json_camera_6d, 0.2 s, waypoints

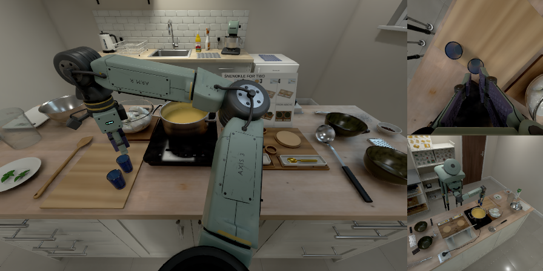R -264 38 480, 0 77 64, -59 -52 62, 16. Base. Head 0 40. Camera 457, 0 -77 -64
{"arm": {"position": [-0.264, 0.038, 0.480], "rotation": [-0.806, 0.379, -0.455, -0.592, -0.519, 0.617], "gripper": 0.016}, "base": [0.000, 0.000, 0.000], "head": [-0.001, 0.700]}

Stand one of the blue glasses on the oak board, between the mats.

{"arm": {"position": [-0.267, 0.045, 0.483], "rotation": [-0.806, 0.379, -0.455, -0.592, -0.519, 0.617], "gripper": 0.056}, "base": [0.000, 0.000, 0.000], "head": [-0.001, 0.700]}
